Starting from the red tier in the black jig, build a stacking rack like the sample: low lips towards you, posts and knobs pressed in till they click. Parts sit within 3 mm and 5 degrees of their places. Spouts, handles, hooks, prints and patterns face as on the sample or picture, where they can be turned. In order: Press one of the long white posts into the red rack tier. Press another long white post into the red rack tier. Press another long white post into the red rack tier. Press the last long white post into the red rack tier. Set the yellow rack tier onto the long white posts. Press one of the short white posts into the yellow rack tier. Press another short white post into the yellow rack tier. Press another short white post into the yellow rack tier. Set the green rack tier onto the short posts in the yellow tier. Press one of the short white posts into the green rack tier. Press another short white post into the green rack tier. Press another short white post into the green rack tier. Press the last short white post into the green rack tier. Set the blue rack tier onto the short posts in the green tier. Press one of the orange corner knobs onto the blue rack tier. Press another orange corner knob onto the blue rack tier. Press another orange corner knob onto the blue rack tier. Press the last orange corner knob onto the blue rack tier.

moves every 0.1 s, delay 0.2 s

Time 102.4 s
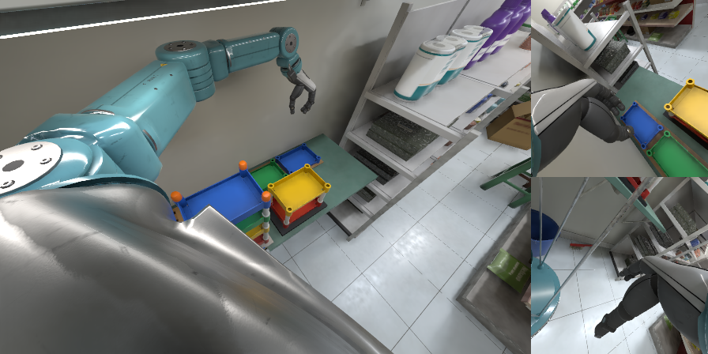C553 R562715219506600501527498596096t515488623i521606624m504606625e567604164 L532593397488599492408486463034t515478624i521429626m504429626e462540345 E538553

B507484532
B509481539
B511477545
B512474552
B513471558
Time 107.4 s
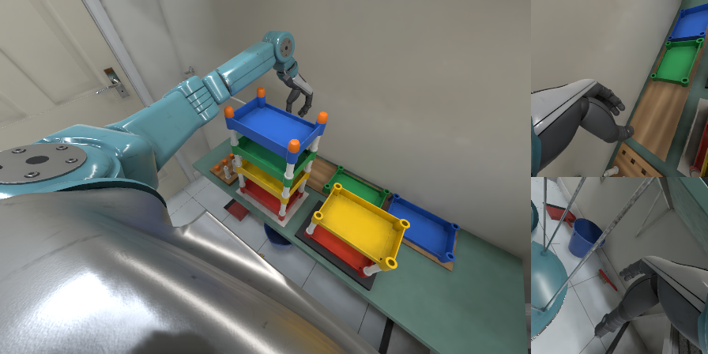C553 R559715215506600501527498596096t515488623i521606624m504606625e563603160 L528593393488599492408486462034t515478624i521429626m504429626e460556343 E538553

hold
hold
hold
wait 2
Le495494502
Le492487504
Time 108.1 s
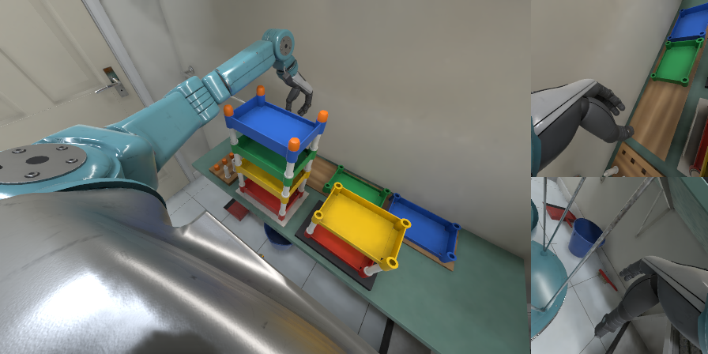C553 R559715215506600501527498596096t515488623i521606624m504606625e563603161 L528593393488599492408486463034t515478624i521429626m504429626e460556343 E538553

Le492483504
Le493482503
Le494483502
Le496484502
Le496483501
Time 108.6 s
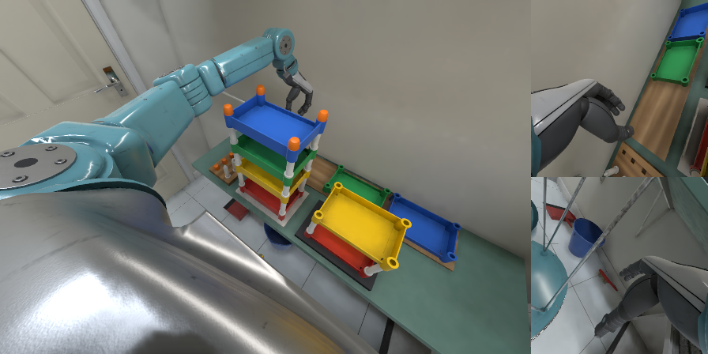C553 R559715215506600501527498596096t515488623i521606624m504606625e563603161 L528593393488599492408486463034t515478624i521429626m504429626e457549344 E538553

Le497482501
Le499482501
Le499483500
Le501483500
Le501484499
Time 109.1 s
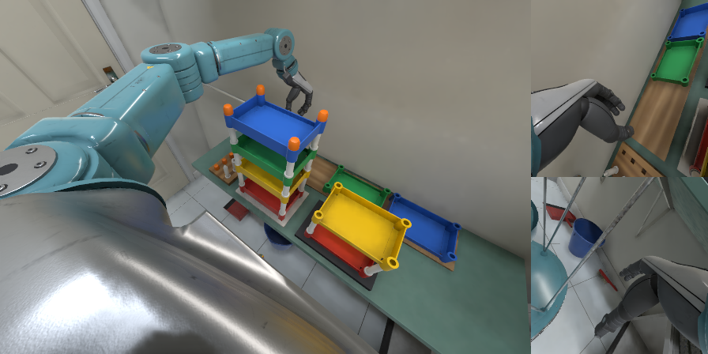C553 R559715215506600501527498596096t515488623i521606624m504606625e563603161 L528593393488599492408485463034t515478624i521429626m504429626e456540345 E538553

Le502485499
hold
hold
hold
L496491500500502500500
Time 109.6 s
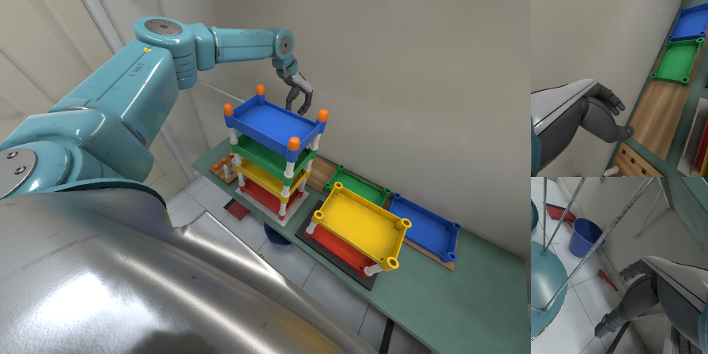C553 R559715215506600501527498596096t515488623i521606624m504606625e563603160 L528593393488599492408485462034t515478624i521429626m504429626e456532345 E538553

L491483501500504500500
L481479501501509499500
L472481502501513499500
L464487504500517498500
L460495504500519498500
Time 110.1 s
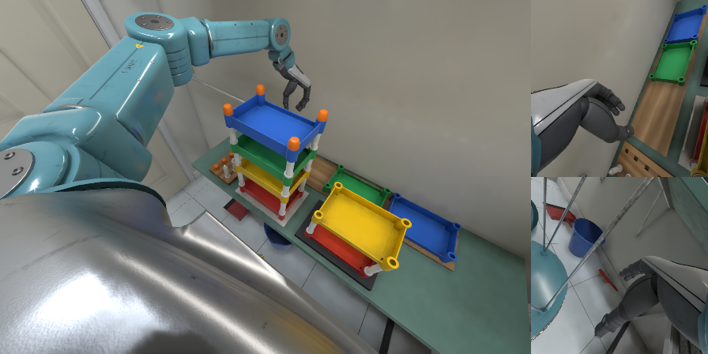C553 R559715215506600501527498596096t515488623i521606624m504606625e563603160 L524587393488599493406486469034t515478624i521429626m504429626e452531345 E538553

L458506504500520499500e480506497
L457515503500520499500e483509498
L456524502500520498500e484514498
L456531500500520498500e485517497
L458535496500520498500e487516497
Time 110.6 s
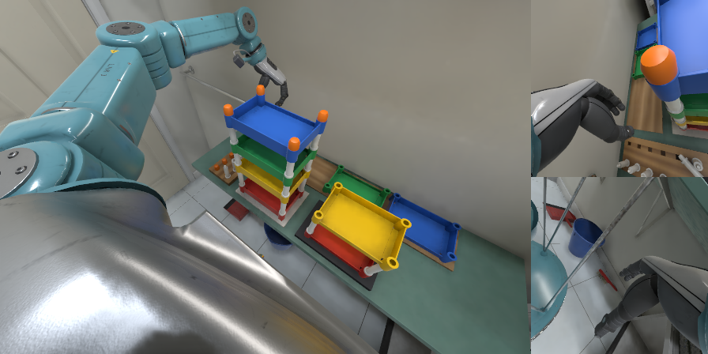C553 R559715215506600501527498596096t515488623i521606624m504606625e563603161 L503587395490599498401490502034t515478624i521429626m504429626e441533344 E538553

L461537492500520498500
L463537487500520498500
L466535482499520497500
L468533476499520497500
L470531472499519498500
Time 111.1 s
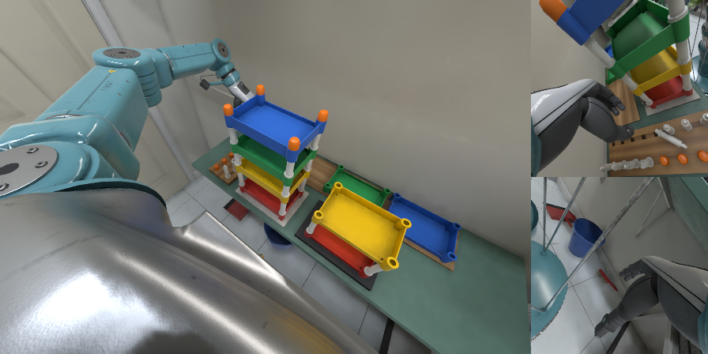C553 R559715215506600501527498596096t515488623i521606624m504606625e563603161 L482605392494600501408494538034t515478624i521429626m504429626e433542342 E538553

L472529468499519498500
L474527466498520498500
L477525467498518498500e484503492
L482523471498515498500e488501493
L487520479499511499500
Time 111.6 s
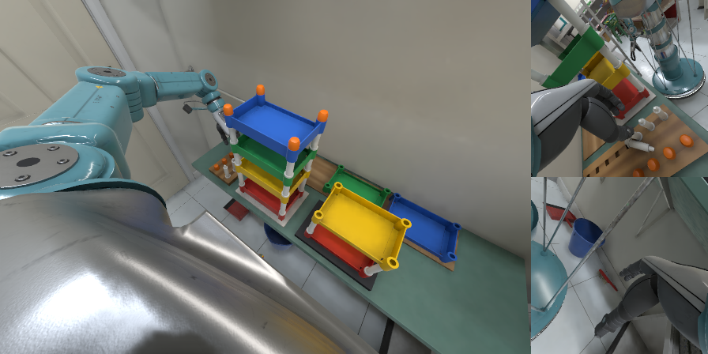C553 R559715215506600501527498596096t515488623i521606624m504606625e563603161 L465623375500600500430500571034t515478624i521429626m504429626e421548337 E538553

L492516486499507499500
L497509493
hold
hold
L500500501
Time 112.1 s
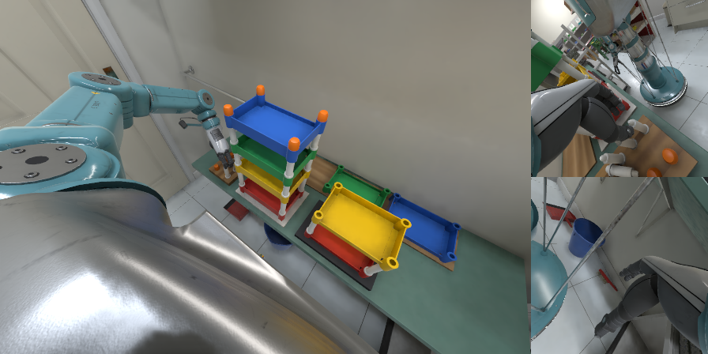C553 R559715215506600501527498596096t515488623i521606624m504606625e563603161 L460631366502600499440502580034t515478624i521429626m504429626e419550335 E538553

hold
hold
L501515500500500501500t500498500i500504500m500504500
L501530500t500496500i500506500m500506500
L501536500i500506500m500506500
L500534501t500496500i500506499m500506499
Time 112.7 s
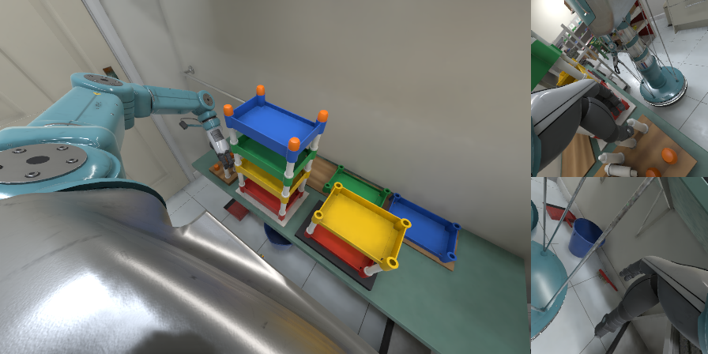C553 R559715215506600501527498596096t515488623i521606624m504606625e563603161 L460635367501600498440502580032t515477624i521431626m504431626e422553336 E538553

L499527500t500496500i500506499m500506499
L499519500i500506500m500506500
L500511500t500496500m500505500
L500505500t500496500i500504500m500505500
L500501500t500496500i500503500
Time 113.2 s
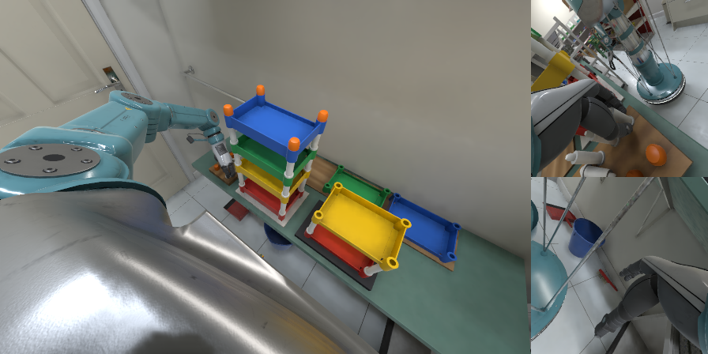C553 R559715215506600501527498596096t515488623i521606624m504606625e563603161 L460649367501600498440502580018t516472624i521439625m504439625e428561337 E538553

Lt499500500i500501500m501500500
Lt500495499i500504499m501501499
L500499500t501489497i500507497m500503498
L500492500t501486495i500509496m500504498
L500482500
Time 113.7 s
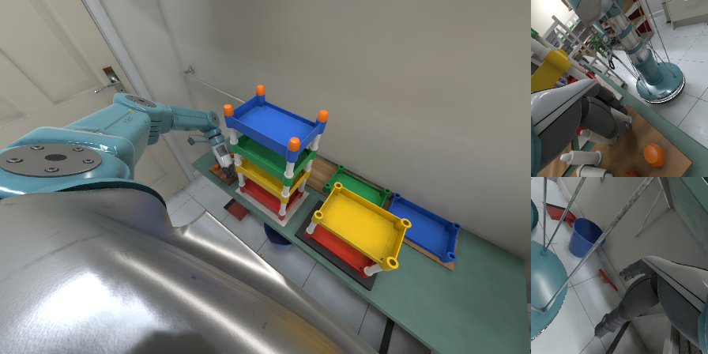C553 R559715215506600501527498596096t515488623i521606624m504606625e563603161 L460650367501600498440502580013t515470624i521442626m504442625e429561337 E538553

L500471501t501491497i499507498e486479500
L501462503500499500500t501492498m500504499
L503455508500496500500
L505450514500493500500t501491498
L508450522500490499500
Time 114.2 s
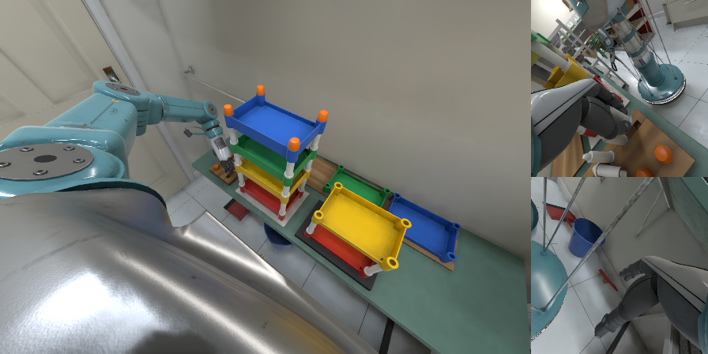C553 R559715215506600501527498596096t515488623i521606624m504606625e563603161 L460638367501600499440501580010t516468624i521442625m504443625e423554336 E538553

L512453527500488499500
L517458532501485500500t501489497
L523462534501483500500
L530465532501483500500e523489511
L535467529501484500500t501488497i500508497e526487511
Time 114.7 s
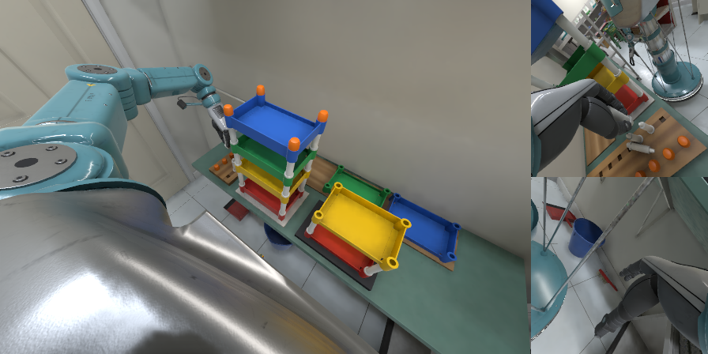C553 R559715215506600501527498596096t515488623i521606624m504606625e563603161 L467611381501600500423501564010t516469624i521443625m504444625e424545339 E538553

L540468522502486500500
L544469515501489499500
L547470506501491499500
L549473499501493500500
L550476491501494500500
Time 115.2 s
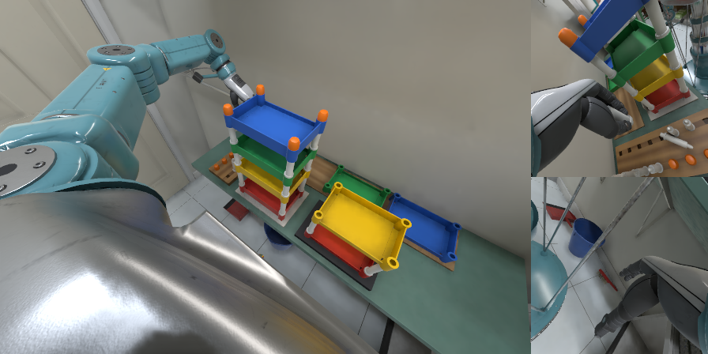C553 R559715215506600501527498596096t515488623i521606624m504606625e563603160 L487593393502600502409501543010t516468624i522443625m504444625e437539343 E538553

L550479485500495500500e514487502
L549483479500496499500
L548486475500497499500
L547490472500497499500t501487496i499509497m501504498
L546492469500497499500e513494502
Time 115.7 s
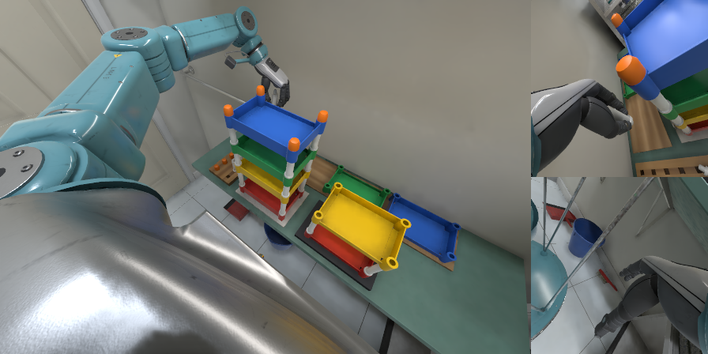C553 R559715215506600501527498596096t515488623i521606624m504606625e563604161 L514583386501600503406500533010t516468624i522443625m504444625e445534345 E538553

L545496465499497500500e515492501
L543499463499497500500t501486496e517494501
L541501462499498499500e516494500
L540503461500498499500
L539504459500497499500
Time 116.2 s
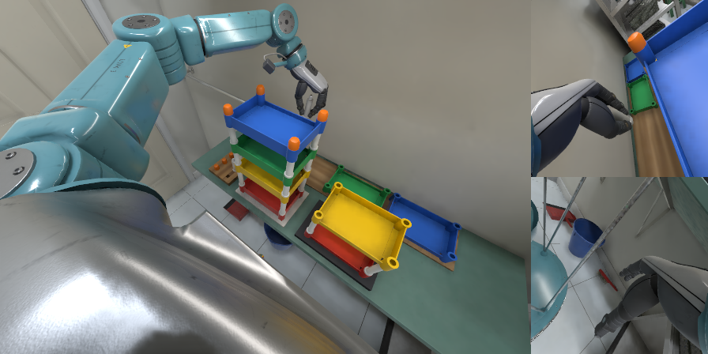C553 R559715215506600501527498596096t515488623i521606624m504606625e563603161 L538579368501600502404501528010t516468624i521443625m505444625e453530345 E538553

L538506458499497499500
L537508458499498499500e525493497
L536509458499498499500
L536510457500497499500
L535511457500497499500
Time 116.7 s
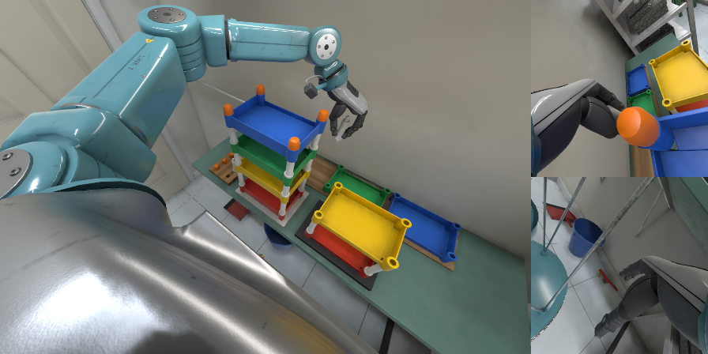C553 R559715215506600501527498596096t515488623i521606624m504606625e563603160 L557582348502600501403502524010t516468624i521443625m505444625e463528344 E538553

L534512457499498499500e535494490
L534513457499498499500
L533514457499497499500
L533516456
L532518457500497500500e540500478
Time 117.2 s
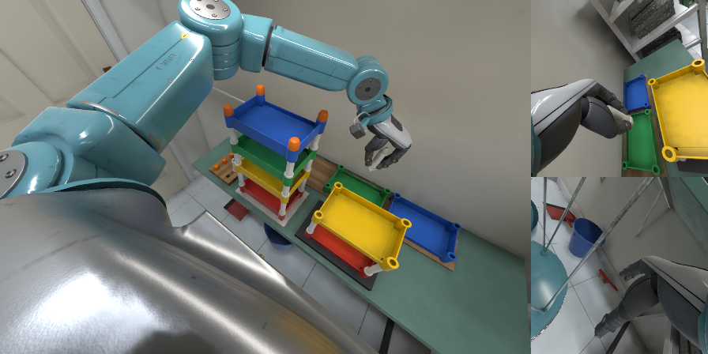C553 R559715215506600501527498596096t515488623i521606624m504606625e563603161 L577589323503600501402503520010t516468624i521443625m505444625e485525338 E538553

L531519458500497499500t502487496e539501475
L527520462e535506476
L521521468499499499500e528509479
L514518479e520511485
L508515489500499500500e510514493
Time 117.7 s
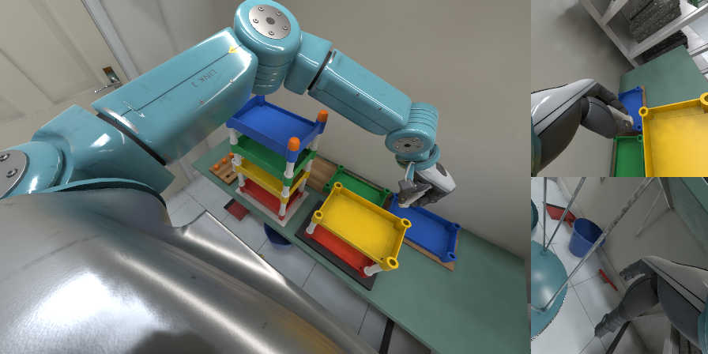C553 R559715215506600501527498596096t515488623i521606624m504606625e563603161 L592598303503600500401503516010t516468624i521443625m505444625e502526328 E538553

L504509495
L501503499
hold
hold
L500500501
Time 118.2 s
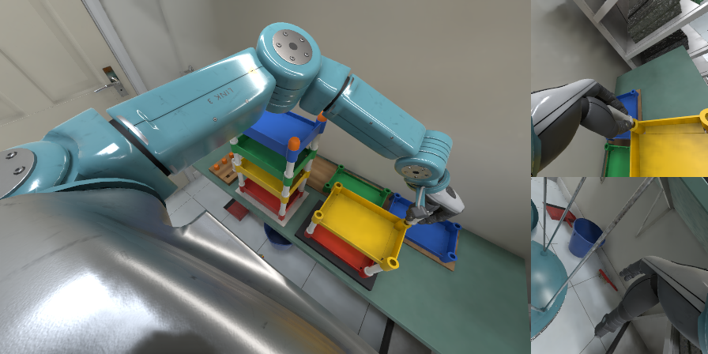C553 R559715215506600501527498596096t515488623i521606624m504606625e563603160 L596604296503600500401504514010t516468624i521443625m505444625e507531323 E538553

L500502502499500500500
L500505502
L500507501
L500508500
L500510500
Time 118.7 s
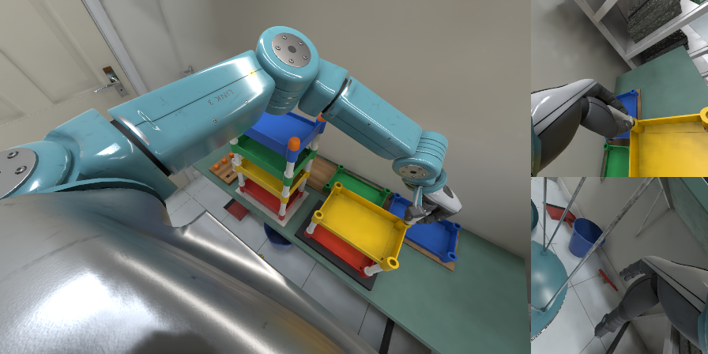C553 R559715215506600501527498596096t515488623i521606624m504606625e563603160 L596606297504600499401504514010t516468624i521443625m505444625e507532324 E538553

L500511500
L499511500
L499512500
L497516500
L496517500
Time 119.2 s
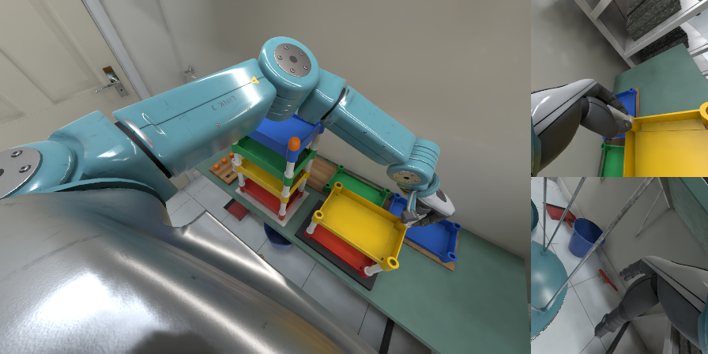C553 R559715215506600501527498596096t515488623i521606624m504606625e563603161 L597610297504600499401505514010t516468624i521443625m505444625e508535324 E538553

L495518500
L495519499499500502500
hold
hold
L497511500t500493498i499505498m500502500
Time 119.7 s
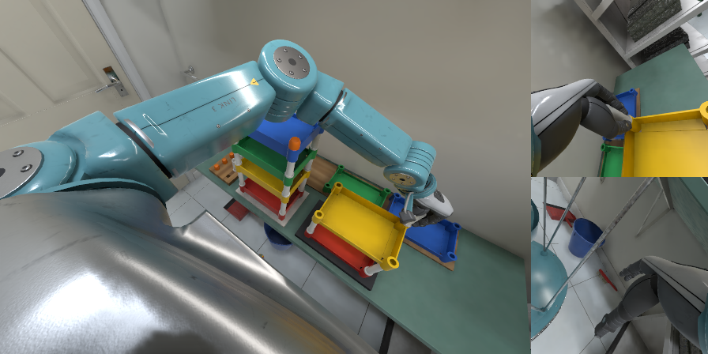C553 R559715215506600501527498596096t515488623i521606624m504606625e563603161 L597610297506600498401506514010t516468624i521443625m505444623e508536324 E538553

L499504500t500501500i500501500m500501500
L500502500i500499500m500499500
L499499500t500502500i500498500m500498500
L499491500t500502500i500498500m500497500
L499480500t500503500i500498500m500497500
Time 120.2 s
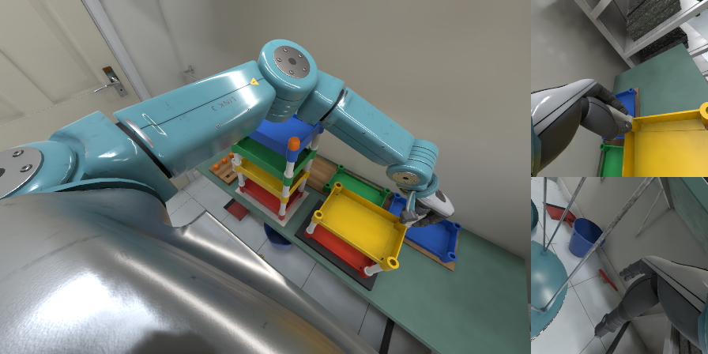C553 R559715215506600501527498596096t515488623i521606624m504606625e563603160 L596610297504600498401504514013t516470624i521441626m504442623e507536324 E538553

L500463500t500508500i500489500m500490501e495476502
L499452502i500489499m500489501e492470503
L494459512t499505500m500491501
L488472525500501500500i500496500
L483479538500502499500m500498501
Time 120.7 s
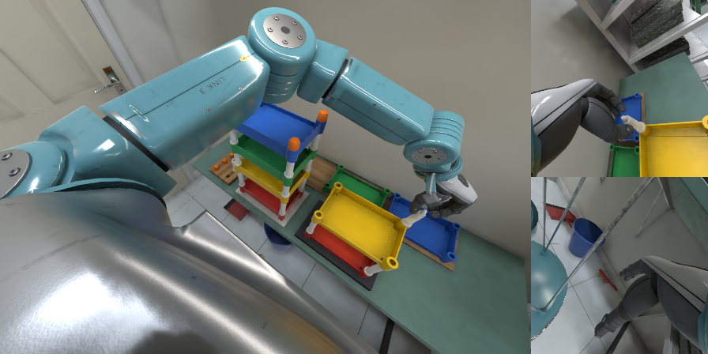C553 R559715215506600501527498596096t515488623i521606624m504606625e563603161 L596594297504600498401504514031t516477624i521431625m504432624e505527325 E538553

L478481545500502499500
L475482548500502500500
L474483549500502500500e468502518
L473485549500503500500e469504516
L472486548e470505513
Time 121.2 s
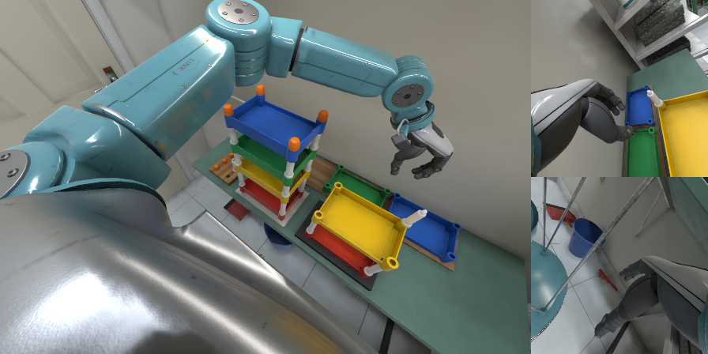C553 R559715215506600501527498596096t515488623i521606624m504606625e563603161 L585583319505600498402505518035t515478624i521429625m504429625e491525335 E538553

L471488548500502500500e470505511
L470489547500502499500e472504509
L468492546500502499500
L466492546500502500500
L464495545500502500500
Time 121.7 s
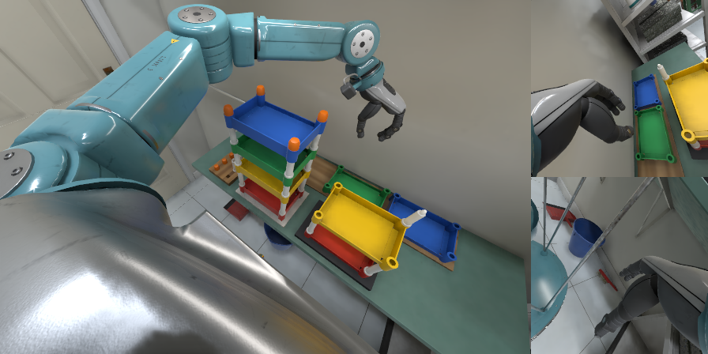C553 R559715215506600501527498596096t515488623i521606624m504606625e563604161 L568576347507600498403507522035t515478624i521429625m504429625e472529343 E538553

L463496544500502500500
L461500541500502500500e480504503
L459502539e479504502
L456505537501501500500e478505502
L455507534e480506502
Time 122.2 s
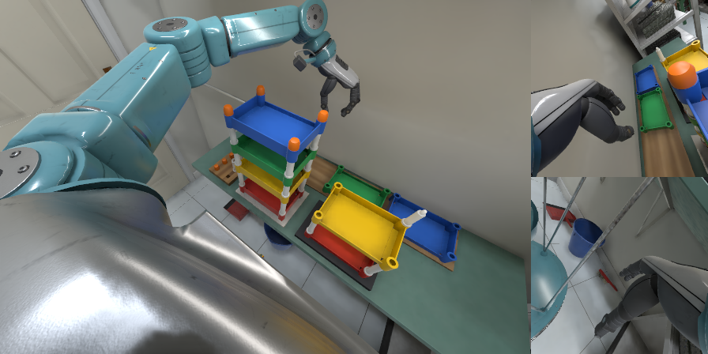C553 R559715215506600501527498596096t515488623i521606624m504606625e563603161 L547574370508600497404508525035t515478624i521429625m504429625e460532345 E538553

L453510531500501500500e480507501
L452514528500502500500e482508501
L451517525
L451520522500501501500
L451522518500501501500
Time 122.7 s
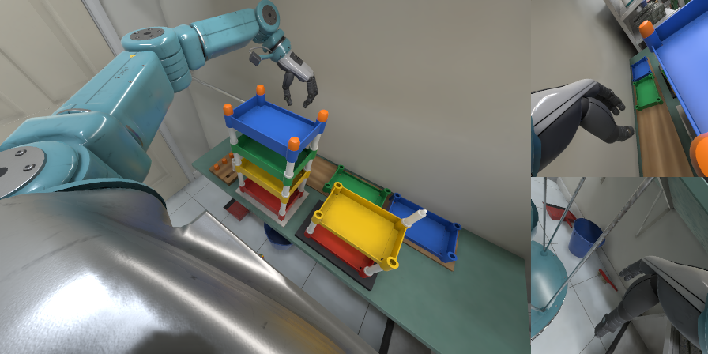C553 R559715215506600501527498596096t515488623i521606624m504606625e563603161 L522580386508600498404509528035t515478624i521429625m504429625e448536345 E538553

L451524515500502501500
L451527510500502501500
L452529506500503501500
L453532501501503501500e478509495
L455535496501504501500e477509494
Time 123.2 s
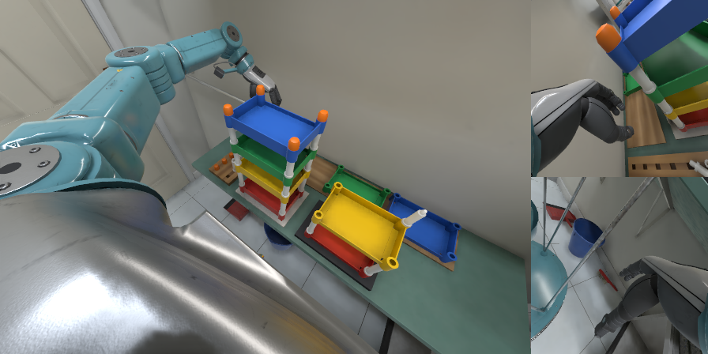C553 R559715215506600501527498596096t515488623i521606624m504606625e563603161 L498592393507600497405508530035t515478624i521429625m504429625e440542344 E538553

L459538490500505501500e478511492
L463540484500506502500
L468541479501507502500
L473541475501507502500
L480538474501507502500
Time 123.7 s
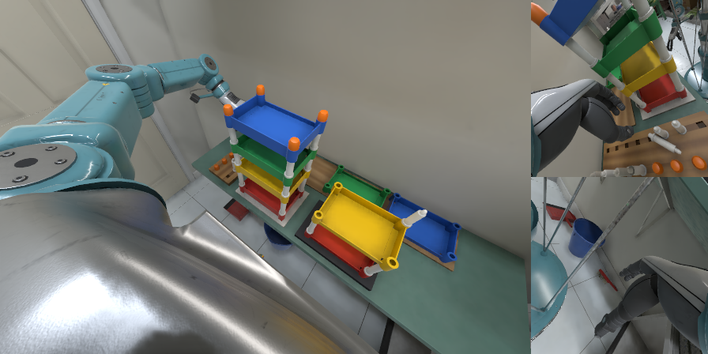C553 R559715215506600501527498596096t515488623i521606624m504606625e563603161 L474614387505600498409505540035t515478624i521429625m504429625e425549339 E538553

L486534476501506502500
L492527482500504501500
L496520488500503500500
L499511495
hold
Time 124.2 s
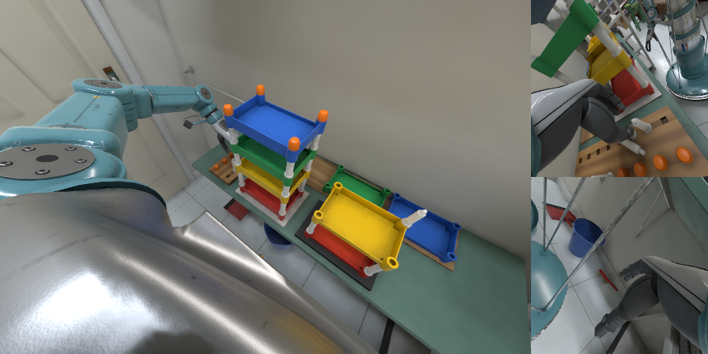C553 R559715215506600501527498596096t515488623i521606624m504606625e563603161 L467630376503600499413503549035t515478624i521429625m504429625e419553335 E538553

hold
hold
L500514500500500501500t500495500i500505500m500505500
L501529500
L501535500499500501500i500505500m500505500e519517504
L500533500t500496500i500505500m500505500e519517503
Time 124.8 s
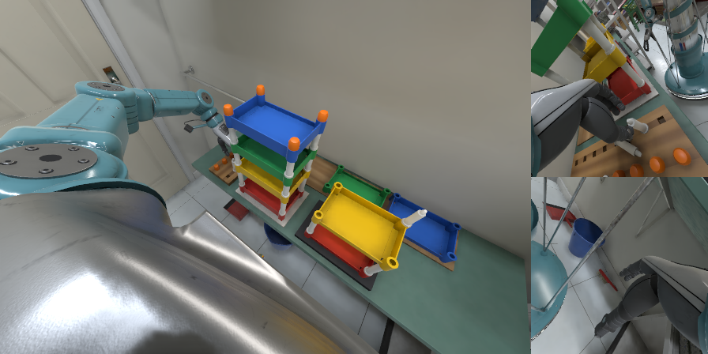C553 R559715215506600501527498596096t515488623i521606624m504606625e563603161 L467633376502600499413502549033t515477624i521430625m504430625e420554335 E538553

L500526500i500505500m500505500e515515501
L500518500t500497500i500505500m500505500e511511500
L500510500t500497500i500506500m500505500
L500505500t500496500i500505500m500505500
Li500504500m500504500
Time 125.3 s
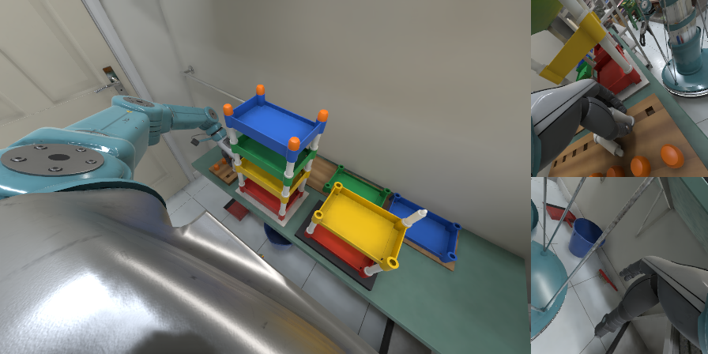C553 R559715215506600501527498596096t515488623i521606624m504606625e563603160 L468649376501600498413502549018t515471624i521439626m504439626e430563336 E538553

Lt500501500i500502500m500501500
Lt500496499i499504498m500501499
L499499500t501491497i499507497m500502498
L500492500t501487496i499508497m500503498
L500482500
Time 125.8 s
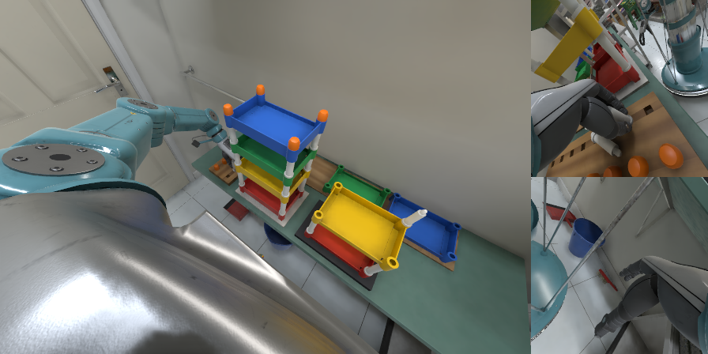C553 R559715215506600501527498596096t515488623i521606624m504606625e563603161 L468650376501600498413502549013t515470624i521442626m504442625e430563336 E538553

L501471501t501488497i500508497m500503499
L502463503500499500500i500509497m500504499
L506455507500496500500
L510450511499494501500i499509497
L514450516499491501500
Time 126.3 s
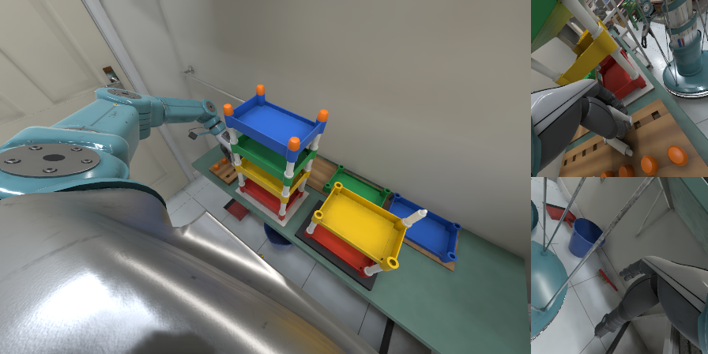C553 R559715215506600501527498596096t515488623i521606624m504606625e563603161 L468636377501600499412501548010t515468624i522443625m504443625e422554336 E538553

L519452520498489502500e506482505
L524455523498487502500e514484509
L528459525498485502500e519486510
L532463525498483502500
L535465525498482502500
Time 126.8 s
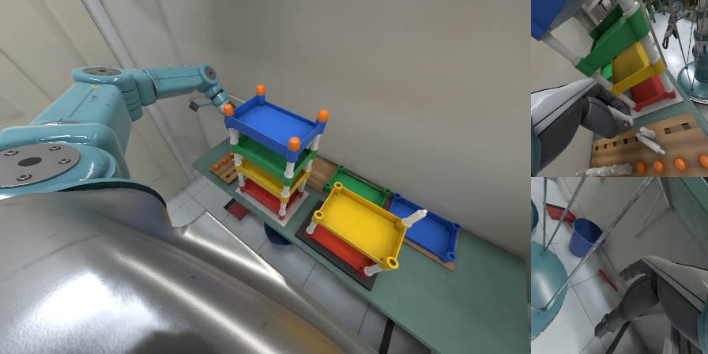C553 R559715215506600501527498596096t515488623i521606624m504606625e563603161 L476613385499600497406500533010t515468624i521443625m504443625e424547338 E538553

L538468523498481501500
L541471521498481501500
L544473517499481501500t502487496
L546474513499481501500
L547476509499481500500
